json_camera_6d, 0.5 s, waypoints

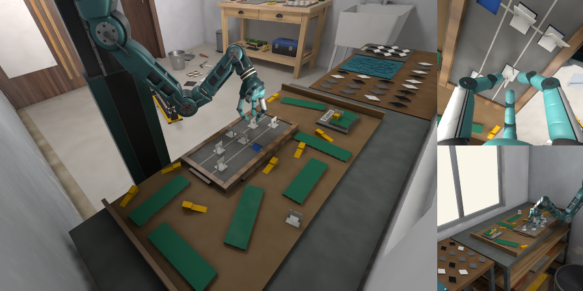R 137 -119 896, 10 79 61, -71 -37 60, 32, tips 0 -24 152, 21 12 152, -21 12 152. Base. Camera 563, -7 -77 -64
{"arm": {"position": [0.137, -0.119, 0.896], "rotation": [-0.694, 0.494, -0.524, -0.712, -0.367, 0.599], "gripper": 0.032, "thumb": [0.000, -0.024, 0.152], "index": [0.021, 0.012, 0.152], "middle": [-0.021, 0.012, 0.152]}, "base": [0.000, 0.000, 0.000]}

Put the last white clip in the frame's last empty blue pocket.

{"arm": {"position": [0.146, -0.088, 0.828], "rotation": [-0.727, 0.479, -0.491, -0.675, -0.372, 0.637], "gripper": 0.032, "thumb": [0.000, -0.024, 0.152], "index": [0.021, 0.012, 0.152], "middle": [-0.021, 0.012, 0.152]}, "base": [0.000, 0.000, 0.000]}
